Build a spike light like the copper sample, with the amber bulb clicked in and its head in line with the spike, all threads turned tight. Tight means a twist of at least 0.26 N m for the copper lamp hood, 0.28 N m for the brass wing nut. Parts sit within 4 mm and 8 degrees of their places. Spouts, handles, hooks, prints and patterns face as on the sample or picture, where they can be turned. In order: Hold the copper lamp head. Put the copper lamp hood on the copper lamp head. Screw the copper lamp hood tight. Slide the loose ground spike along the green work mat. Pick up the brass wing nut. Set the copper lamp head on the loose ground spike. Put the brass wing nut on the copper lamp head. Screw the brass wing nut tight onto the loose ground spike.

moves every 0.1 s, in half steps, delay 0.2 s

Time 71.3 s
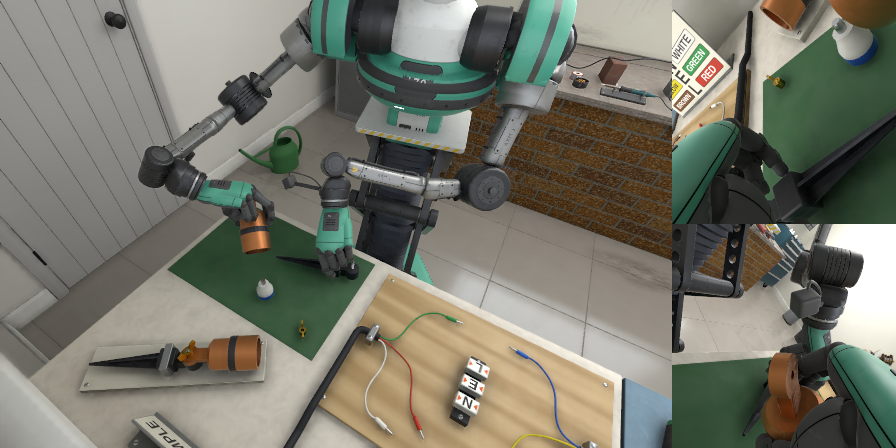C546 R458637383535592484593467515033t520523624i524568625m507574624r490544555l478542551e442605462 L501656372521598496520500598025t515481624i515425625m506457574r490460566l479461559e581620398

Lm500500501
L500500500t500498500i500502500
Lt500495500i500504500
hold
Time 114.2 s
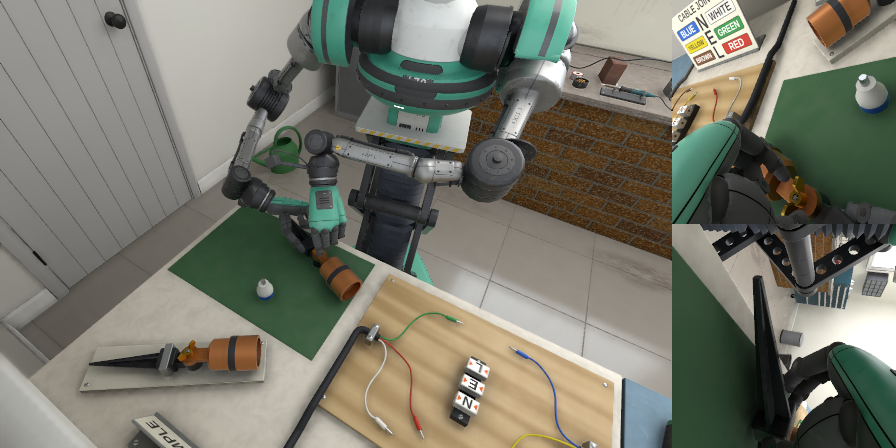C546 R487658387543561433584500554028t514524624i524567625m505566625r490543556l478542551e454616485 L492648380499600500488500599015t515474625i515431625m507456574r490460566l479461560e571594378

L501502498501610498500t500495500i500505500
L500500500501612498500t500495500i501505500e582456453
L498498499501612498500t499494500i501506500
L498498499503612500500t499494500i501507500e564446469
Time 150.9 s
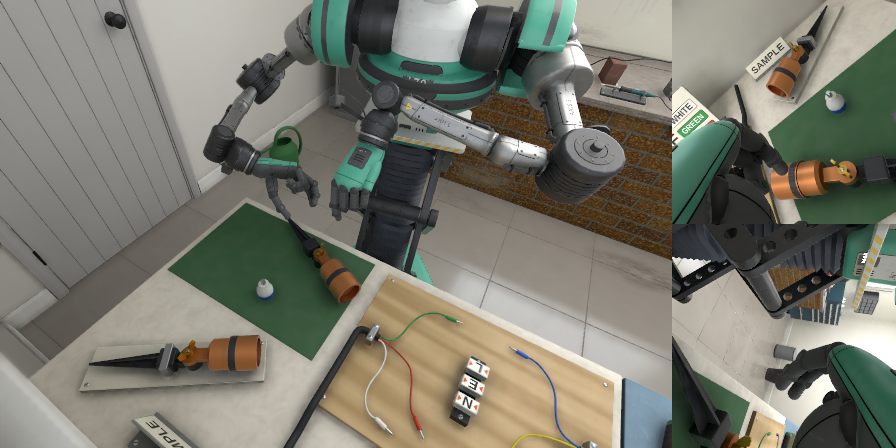C546 R481638398547561437580500560056t515511624i524582625m506582625r490540566l478539560e447607493 L507622383500600500556500583029t515483625i515423626m506456574r490460566l479461559e597581364

hold
hold
hold
hold
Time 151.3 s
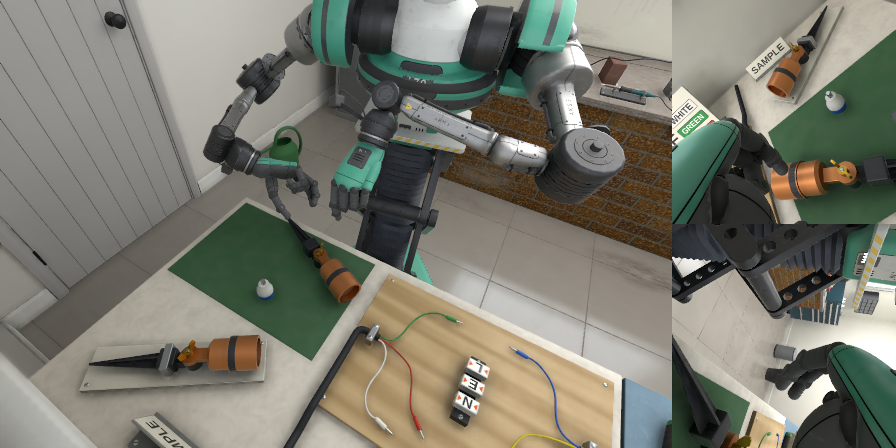C546 R481638398547561437580500560056t515511624i524582625m506582625r490540566l478539560e447607493 L507621383500600500556500583029t515483625i515423626m506456574r490460566l479461559e597581364

hold
hold
hold
hold
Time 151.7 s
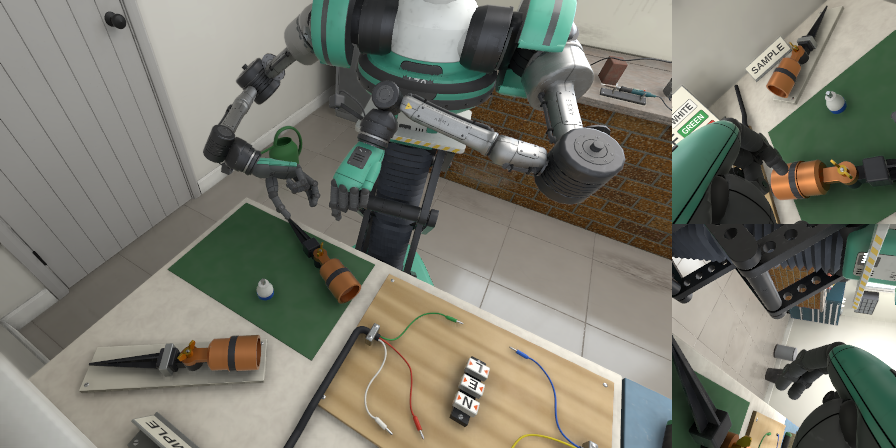C546 R481638398547561437580500560056t515511624i524582625m506582625r490540566l478539560e447607493 L507621383500600500556500583029t515483625i515423626m506456574r490460566l479461559e597581364

done
